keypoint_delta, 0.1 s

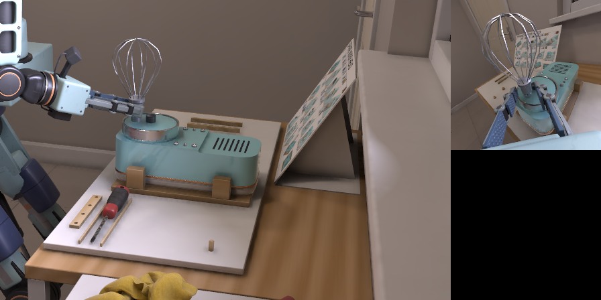R -177 465 1448, 74 32 59, 62 -1 -78, 44. Base. Camera 1366, 2 35 93, 100 -6 0

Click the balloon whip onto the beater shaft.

R481489485
